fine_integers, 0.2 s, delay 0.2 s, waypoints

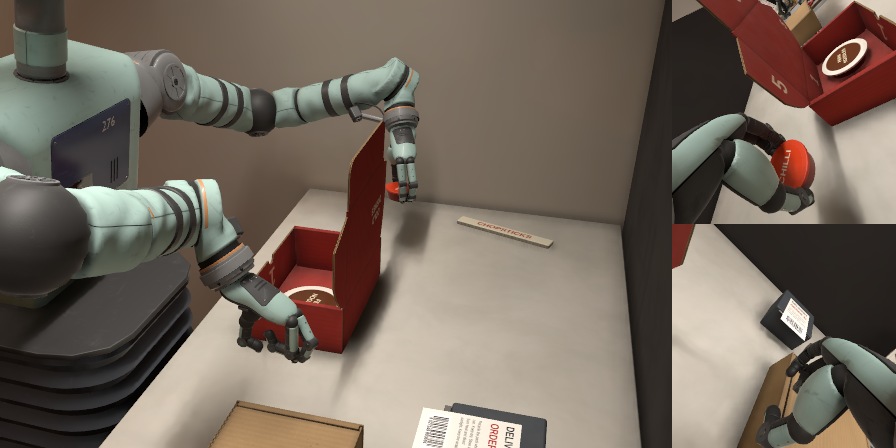R 421 -136 922, -1 0 -100, 99 -16 -1, 24, tips 13 14 91, 14 64 91, 5 36 62. L 457 407 915, 4 -6 -100, -45 89 -7, 43, tips 13 -11 104, 18 -66 105, 3 -65 105. Base. Camera 703 -835 1467, -26 86 -44, 96 28 0
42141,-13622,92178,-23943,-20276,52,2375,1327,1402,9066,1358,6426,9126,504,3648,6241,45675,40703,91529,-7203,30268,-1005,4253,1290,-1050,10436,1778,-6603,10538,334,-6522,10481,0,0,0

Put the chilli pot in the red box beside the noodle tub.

42122,-13683,92185,-23946,-20272,33,2382,1360,1395,9066,1358,6449,9128,506,3652,6278,40785,41112,92604,-8400,29973,-1004,2785,1415,-2259,10332,1779,-5532,10409,346,-6197,10462,7,-4,-1
